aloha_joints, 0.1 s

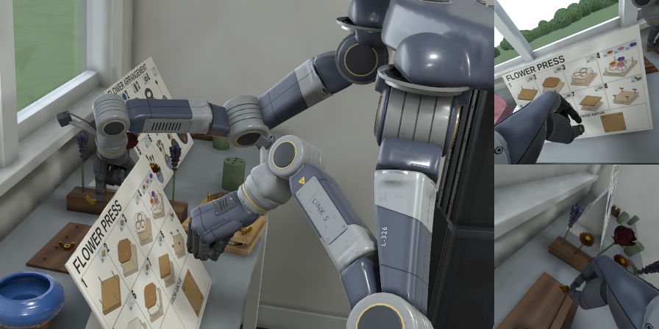R joints 17 54 -52 54 11 -101 120, 610 -252 97, 17 12 -98, -12 -98 -14, 0, tips 15 38 124, 17 51 125, 7 44 63, -10 42 57, -22 41 52. L joints 73 41 -112 136 10 -87 73, 360 114 176, 4 -25 -97, -98 -17 0, 0, tips 14 -38 125, 16 -55 126, 6 -43 74, -10 -40 66, -22 -39 60. Torso joints 648. Base. Camera 355 1092 730, -4 -93 -37, -100 1 9
[1.274, 0.715, -1.950, 2.375, 0.174, -1.514, 1.268, 0.00, 0.014, -0.038, 0.125, 0.016, -0.055, 0.126, 0.006, -0.043, 0.074, -0.010, -0.040, 0.066, -0.022, -0.039, 0.060, 0.292, 0.945, -0.911, 0.944, 0.187, -1.757, 2.093, 0.00, 0.015, 0.038, 0.124, 0.017, 0.051, 0.125, 0.007, 0.044, 0.063, -0.010, 0.042, 0.057, -0.022, 0.041, 0.052, 0.648, 0.000, 0.000, 0.000]

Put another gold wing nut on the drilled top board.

[1.274, 0.715, -1.952, 2.377, 0.172, -1.516, 1.270, 0.00, 0.015, -0.038, 0.125, 0.015, -0.055, 0.126, 0.006, -0.043, 0.074, -0.010, -0.040, 0.066, -0.021, -0.039, 0.060, 0.381, 0.876, -0.924, 1.144, 0.172, -1.796, 2.069, 0.00, 0.017, 0.049, 0.121, 0.019, 0.041, 0.122, 0.007, 0.045, 0.063, -0.011, 0.042, 0.056, -0.021, 0.041, 0.052, 0.648, 0.000, 0.000, 0.000]
